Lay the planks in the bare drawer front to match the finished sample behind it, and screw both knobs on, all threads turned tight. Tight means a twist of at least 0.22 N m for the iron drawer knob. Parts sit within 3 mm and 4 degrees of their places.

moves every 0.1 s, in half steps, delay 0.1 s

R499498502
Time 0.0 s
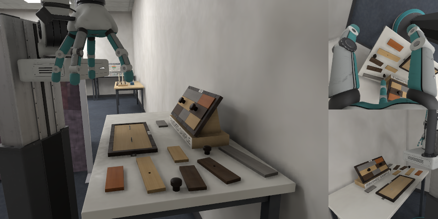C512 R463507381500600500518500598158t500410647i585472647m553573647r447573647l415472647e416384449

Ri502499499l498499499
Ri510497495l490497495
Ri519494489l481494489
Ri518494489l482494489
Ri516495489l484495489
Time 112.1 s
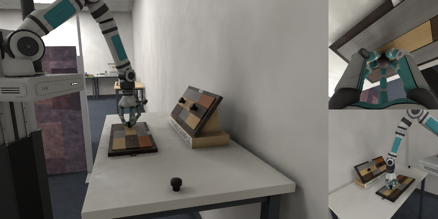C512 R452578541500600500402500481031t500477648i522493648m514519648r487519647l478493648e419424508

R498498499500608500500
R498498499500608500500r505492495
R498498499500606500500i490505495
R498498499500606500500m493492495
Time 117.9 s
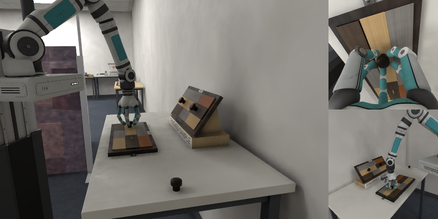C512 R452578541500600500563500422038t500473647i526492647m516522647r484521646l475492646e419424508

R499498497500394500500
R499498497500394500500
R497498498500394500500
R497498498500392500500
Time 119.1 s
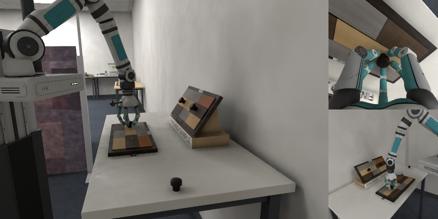C512 R452578541500600500508500600038t500473646i526492647m516522646r484521646l475491646e419424508

R497498498500394500500
R497498498500394500500
R498498499501392498500
R498498499501392498500
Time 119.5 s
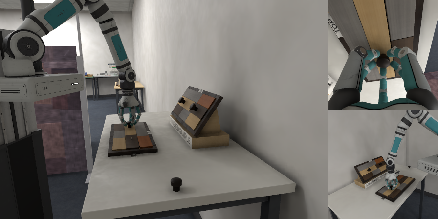C512 R452578540499600500434500575038t500473646i526492647m516522646r484521646l475491646e419424508

R498498499498394499500
R498498499498394499500
R498498499500394500500t500501500i497501499m499499500r501499500l501501500
R497498498500394500500t500504500i494502499m497496500r503496500l504502500
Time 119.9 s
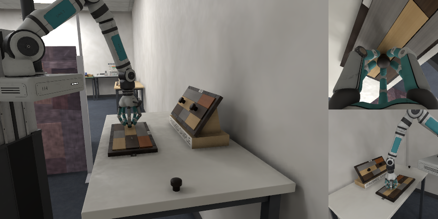C512 R452578541500600500400500506038t500473646i526492647m516522646r484521646l475492646e419424508

R499498497500404500500i495501500
R498498499500474500500t500504500i496501500m497496500r503496500l504501500
R498498499500556500500t500504500i500499500m499498500r501500500
R498498499501598498500t500501500i497501499m498497499r502497499l502500499
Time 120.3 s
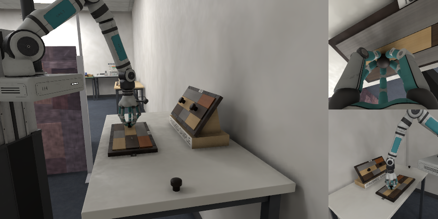C512 R452578541500600499405500468031t500477647i522493647m514519647r486519647l478493647e419424508

R499498497501606498500t500504498i492504496m495494496r504493496l507502497
R498498499502606501500t500506497i489505495m493492495r505490495l509502496
R498498499502606501500t500506497l509502496
R498498499500606500500i491504495
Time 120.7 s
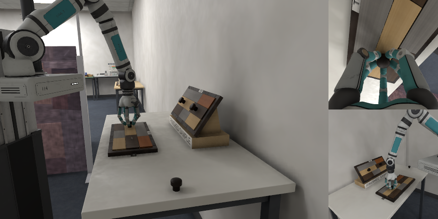C512 R452578540500600500410500544029t500478646i521493647m514518647r487518647l479493646e419424508

R498498499500606500500
R498498499500608500500
R498498499500608500500
R498498499500606500500
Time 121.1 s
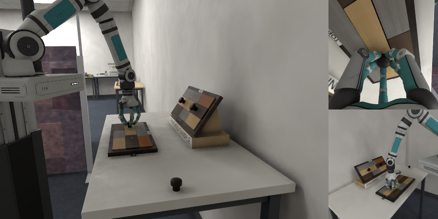C512 R452578540500600500468500595029t500478646i521493646m513518647r487518647l479493646e419424508

R498498499500606500500
R498498499500608500500
R498498499500608500500
R498498499500606500500
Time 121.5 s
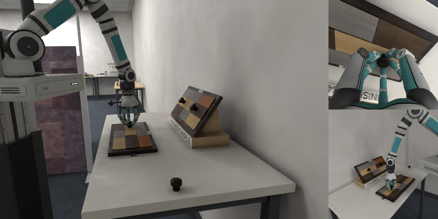C512 R452578540500600500546500589029t500478646i521493646m513518647r487518647l479493646e419424508

R499498497501606498500
R499498497501608498500i492505496r504492496l508503496
R498496499500608500500
R499498497502606501500
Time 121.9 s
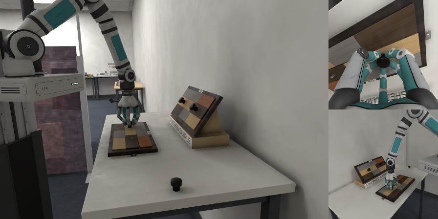C512 R452578540500600500596500530029t500478646i521493646m513518647r487518647l479493646e419424508

R499498497501606498500
R498496499500606500500
R498496499500606500500
R499498497500608500500
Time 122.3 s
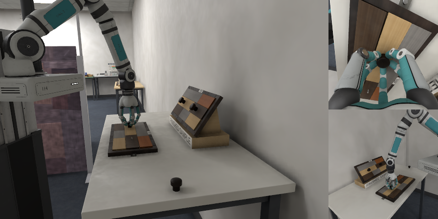C512 R452578541500600500588500453029t500478646i521493646m513518646r487518647l479493646e419425508

R499496497501608498500
R499496497501606498500
R498498499500606500500
R498496499500606500500
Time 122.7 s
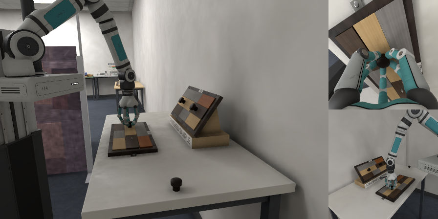C512 R452578541500600500528500404029t500478646i521493646m513518646r486518647l479493646e419424508

R499496497500606500500
R498496499500608500500
R498496499500584500500
R498496499501540498500
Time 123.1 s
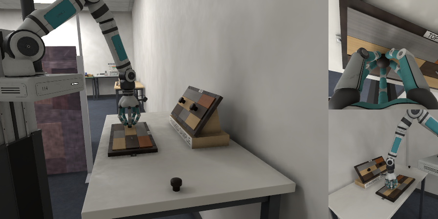C512 R452578541499600500453500412029t500478646i521493646m513518646r486518647l479493646e419425508

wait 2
R498496499500500500500t500504498i494503497m495495497r503494497l506502497
Rt500501499i498501499m498498499r501498499l502501499
R498498499t500499500i501500500m501500500r500501500l499500500
Rm501500500
Rt500499500i501500500m501501500r499500500l499500500
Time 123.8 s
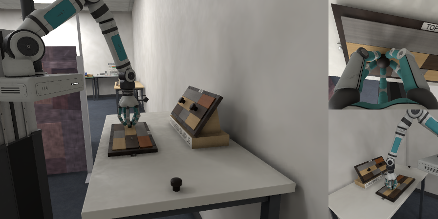C512 R452578541500600500444500417032t500477646i522493647m514520647r486520647l477493647e419424508

Rt500499500i501500500r499500500
Rt500497500i503499500m501502500r498502500l497499500
Ri502499500l498499500
hold
Ri501499500m501501500
hold
Rl499500500
R498498496500492500500
R499498497500456500500
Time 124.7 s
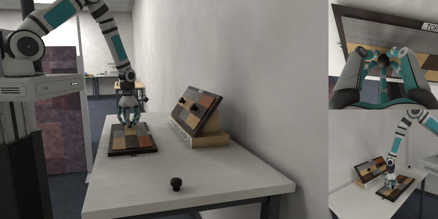C512 R452578541500600500444500417038t500474646i525492647m515522647r484522647l475492647e419425508

R498498499500418500500t500499500
R498498499500398500500
R498498499500394500500
R498498499500394500500
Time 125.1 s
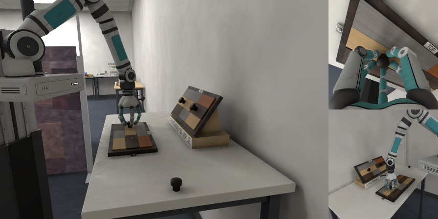C512 R452578541500600500492500400038t500473646i525492647m516522647r484522647l474492647e419425508

R497498498500394500500
R497498498500392500500
R498498499500392500500
R498498499500394500500
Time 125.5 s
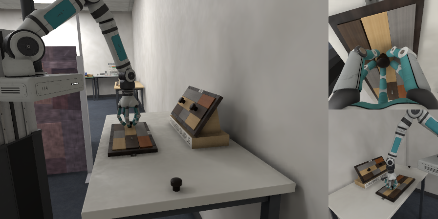C512 R452578540500600500566500425038t500473646i525492647m516522647r484522647l474492647e419425508

R499498497500394500500
R499498497500394500500
R498498499500394500500
R498498499500394500500
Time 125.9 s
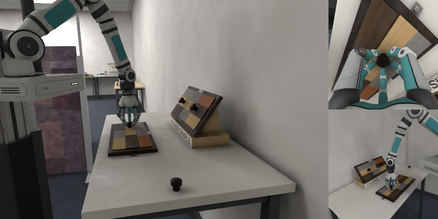C512 R452578540500600500600500494038t500473646i525492647m516522647r484522647l474492647e419425508

R498498499500394500500
R498498499500394500500
R498498499500394500500
R498498499500394500500
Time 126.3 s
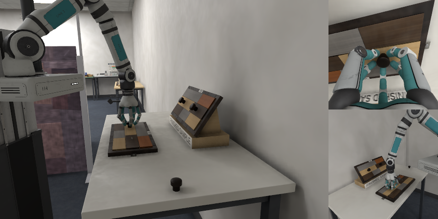C512 R452578541500600500574500567038t500473646i525492647m516522647r484522647l474492647e419425508

R497498498500392500500
R497498498500392500500
R499498497500394500500
R499498497500394500500
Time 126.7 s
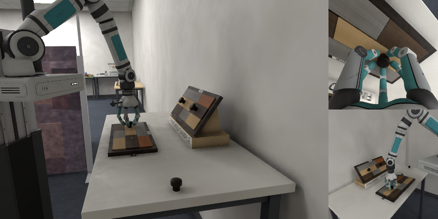C512 R452578540500600500504500600038t500473646i525492647m516522647r484522647l474492647e419424508

R498498499500394500500
R498498499500394500500
R498498499500394500500
R498498499500394500500
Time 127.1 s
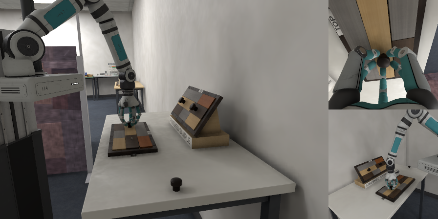C512 R452578541500600500432500573038t500473646i525492647m516522647r484522647l474492647e419425508

R498498499501394498500
R497498498501394498500i499500500m499498500r501499500l501500500
R497498498500394500500t500504500i496501500m497496499r504496499l504501500
R498498499500394500500i495502500m497495500r504495500l505501500
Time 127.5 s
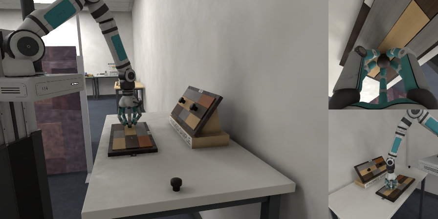C512 R452578540500600500400500503038t500473646i525492647m515522647r484522647l474492647e419424508

R499498497500448500500t500505500i495502500m497495500l505502500
R499498497500534500500t500505500i497501500m500499500r501500500l505502500
R498500499500588500500t500501500m499497499r502498499l502501499
R498500499500606500500t500503498i494503496m495494496r505493496l507501496
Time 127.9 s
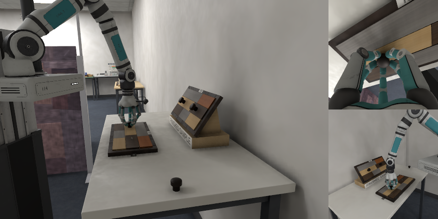C512 R452578540500600500404500472031t500477647i522493647m514519648r486519648l478493648e419424508

R498500499500608500500t500505496i489505494m491490494r507488494l511501494
R498500499500606500500t500506497r506489495l510501495
R499498497500606500500i491505495m492492495r505490495
R499498497500608500500
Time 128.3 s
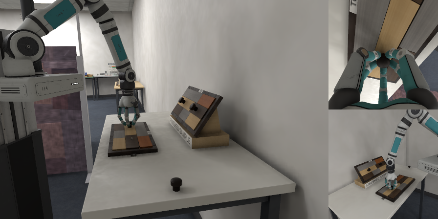C512 R452578541499600500412500548028t500477646i521493647m513518647r487518647l479493646e419425508

R499498497500608500500
R499498497500606500500r506491495
R498498499500606500500
R498498499500606500500
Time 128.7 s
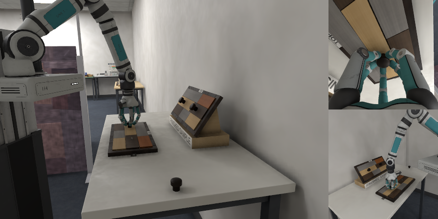C512 R452578540500600500473500596028t500478646i521493647m513518647r487518647l479493646e419425508

R499498497500606500500
R499498497500606500500
R498498499500608500500
R498498499500608500500
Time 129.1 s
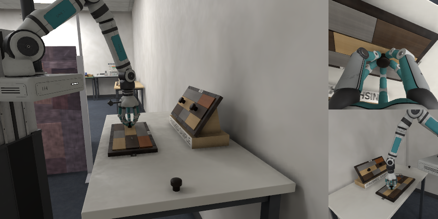C512 R452578541500600500549500587028t500477646i521493647m513518647r487518647l479493646e419425508

R499498497500606500500
R499498497500606500500
R498498499500608500500
R498498499500608500500
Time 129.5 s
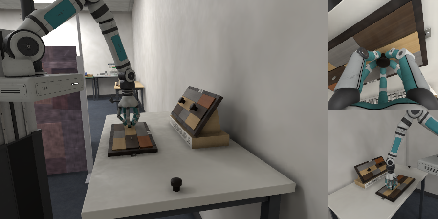C512 R452579540500600500597500526028t500477646i521493647m513518647r487517647l479493646e419425508

R498498499500606500500
R498498499500606500500
R498496499501606498500
R498496499501608498500
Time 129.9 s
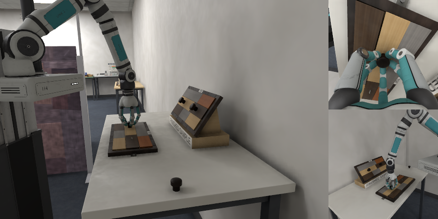C512 R452579540500600500586500449028t500477646i521493646m513518647r487517647l479493646e419425508

R498498499500608500500
R498498499500606500500
R498496499501606498500
R498496499501606498500
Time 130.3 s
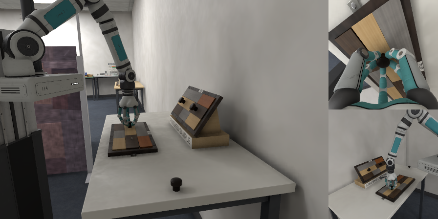C512 R452579540500600499524500403028t500477646i521493646m513518647r487517647l479493646e419425508

R498496499500606500500
R498496499500594500500
R498496499500554500500
R498496499501518498500
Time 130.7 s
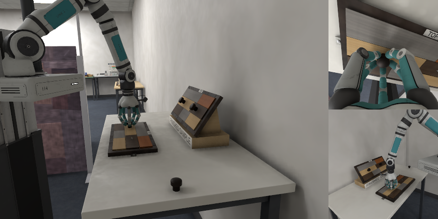C512 R452579540500600500451499413028t500477646i521493646m513518647r487517647l479493646e419425508

hold
R498496499500500500500
hold
hold
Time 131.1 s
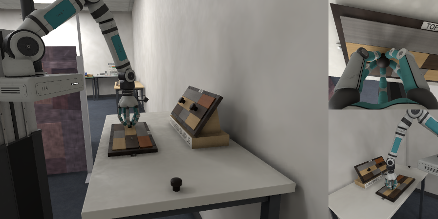C512 R452579540500600500444500417028t500477646i521493646m513518647r487517647l479493646e419425508

Rt500504498i494503497m495495497r504494497l506501497
Rt500501499i499501499m499499499r501499499l502500499
R498498499t500499500i501500500m500501500r500501500l499500500
hold
Rt500499500i501500500m500501500r499500500l499500500
Rt500499500m501501500r499500500l499499500
Rt500497500i502499500m502502500r498502500l498499500
Rt500498500
hold
Ri501499500r499502500l499500500
Ri501500500r500501499
Rt500499500i501500500m501500499l499500500
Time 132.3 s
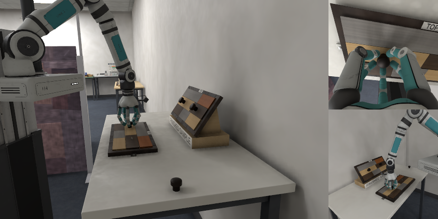C512 R452579541500600500444500417037t500474646i525492647m515522647r484521647l475492647e419425508

R498498499500488500500
R498498499500448500500
R499498497500412500500
R499498497500398500500
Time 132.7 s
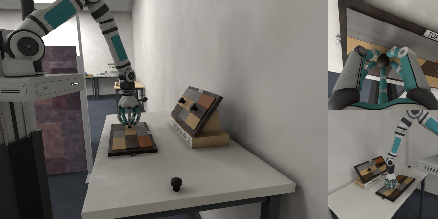C512 R452579541500600500467500406038t500473646i525492647m516521646r484522646l474492647e419425508

R498498499500396500500
R498498499500396500500
R498498499500396500500
R498498499500396500500
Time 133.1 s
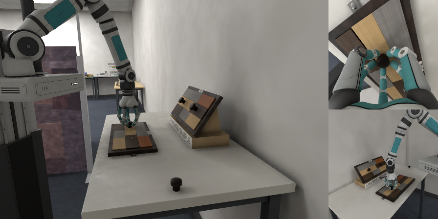C512 R452579540500600499542499409038t500473646i526492647m516521646r484522646l474492647e419425508

R498498499500396500500
R498498499500396500500
R498498496502396501500
R498498496500396500500
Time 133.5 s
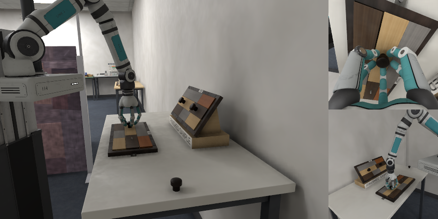C512 R452579541500600500594500465038t500473646i526492647m516521646r484522646l474492647e419425508

R498498499500398500500
R497498501500396500500
R498498499500396500500
R499498497500396500500
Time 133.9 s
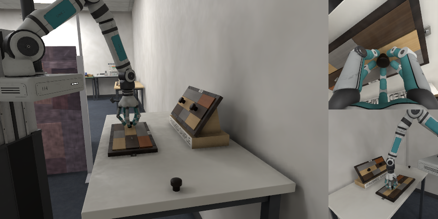C512 R452579541500600500592500540038t500473646i526492647m516521646r484522646l474492647e419425508

R499498497500396500500
R498498499500396500500
R498498499500396500500
R498498499500396500500
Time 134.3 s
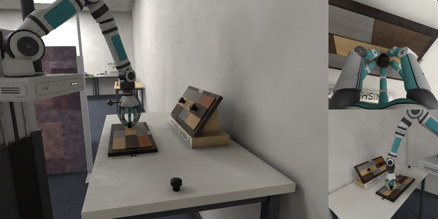C512 R452578540500600500537500593038t500473646i526492647m516521646r484522646l474492647e419425508

R497500498500396500500
R497500498500396500500
R498498499500396500500
R498498499501396498500
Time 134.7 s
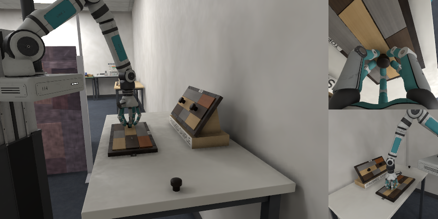C512 R452579540499600500462500592038t500473646i526492647m516521646r484522646l474492647e419425508

R498498499501396498500
R498498499500396500500
R498498499500396500500
R499498497500398500500t500501500i498500500m499500500r501499500l502501500
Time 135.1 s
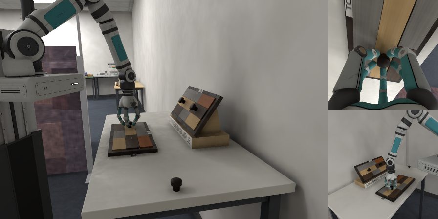C512 R452579541499600500408499539038t500473646i526492647m516521646r484522646l474492647e419425508

R498498496500398500500t500504500i495502500m497497500r503497500l505502500
R498498499501402498500
R498498499501464498500t500504500i495502500m497496500r503496500l505502500
R498498499500546500500t500504500i499500499m499498500r500499500l501500499
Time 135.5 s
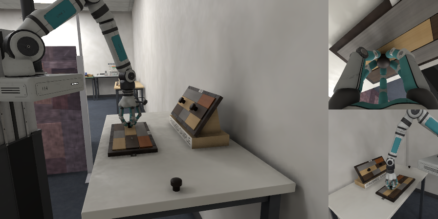C512 R452579541500600500404500471032t500476646i522493647m514520647r486520647l478493647e419425508

R498498499500592500500t500504500i499500499m501500500
R498498499500604500500t500502499i494502497m497496498r503495498l507501497
R497498498500604500500t500505497i487505495m492491495r507490495l512503495
R497498498500604500500t500509494i482506491m488487491r510486491l516505492
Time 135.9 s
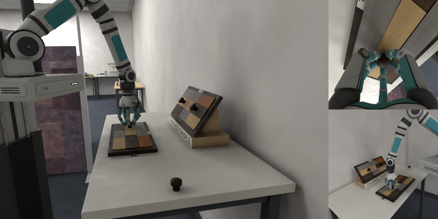C512 R452579541500600500406500535031t500478647i522493647m515519647r486519647l479493646e419425508

R497498498500604500500t500510495i483507491
R498498499500604500500
R498498499500604500500r510488492l515506492
R498498499500604500500
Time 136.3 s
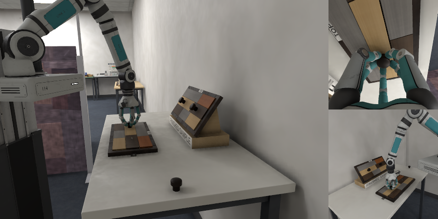C512 R452579540500600500457500590028t500478646i521493647m513518646r487518646l480493646e419425508

R498496499500604500500
R498496499500604500500
R498498499501604498500
R498498499501604498500
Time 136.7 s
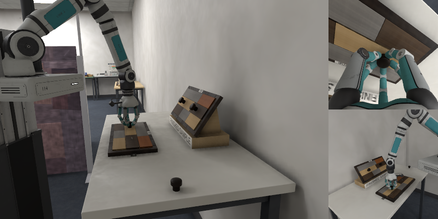C512 R452579540500600500533501594028t500478646i521493647m514518646r487518646l479493646e419425508

R500496500500604500500
R500496500502604501500
R500496500503596499500
R500496500501586498500
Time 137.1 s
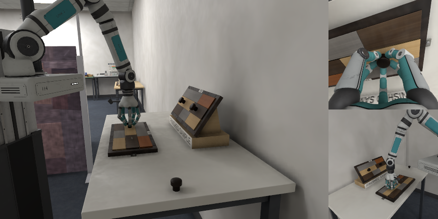C512 R452579540500600500589500545028t500478646i521493647m514518646r487518646l479493646e419425508

R500496500500582500500
R500496500500582500500
R501496498501582498500i485510492m487490493l516503493
R501496498501578498500i486512492m486492493r506486493l516501493
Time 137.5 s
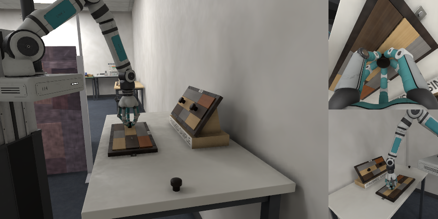C512 R452579540500600500599500486028t500479646i519490647m516516646r489520646l479496646e419425508

R501496498500554500500i487514491m484492492r505485492l517499493
R501498498500524500500i487515491m484493492r504484492l517497492
Rr503483492l518496492
Ri488516491m483494492l518495492
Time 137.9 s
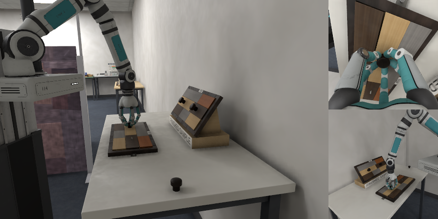C512 R452579541500600500590500456028t500479646i519490647m516516646r490520646l478497646e419425508

hold
Rt500510495i488516491r502483492l518494492
hold
Rm484494493r502483492l519493492
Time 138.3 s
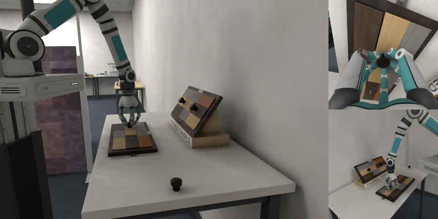C512 R452579541500600500590500457028t500478646i519491647m514517646r489519646l478496647e419425508

hold
Rt500509496i487510493m490492494r505487494l517498493
R499498497t500504498i494505497m494497497r501493497l508499497
R499498497500498500500t500500499i500499500m501499500r501500500l500501500
Rt500499500m501500500r500501500l499501500
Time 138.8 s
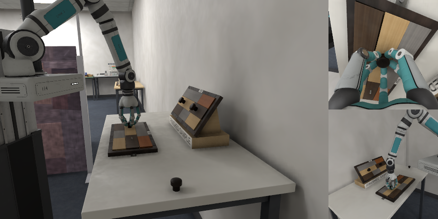C512 R452579541500600500590500457028t500478646i520492647m513517646r488519646l478495647e419425508

Ri501500500m501500500r500501500
R498498499t500499500m500501500r499501500l499500500
Ri502501499m501502499r498502499l498500499
Rt500495500i506499499m503506500r496504500l494498499
Rt500491500i511498499m505508500r494506500l491495499
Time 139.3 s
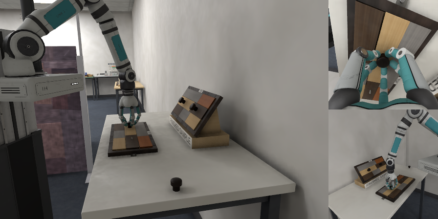C512 R452579541500600500590500457033t500475646i522491647m515519646r487521646l476495647e419425508

Rm504507501r494506501
Ri506499500
Rt500498500m501503500
Ri501501500l500499500
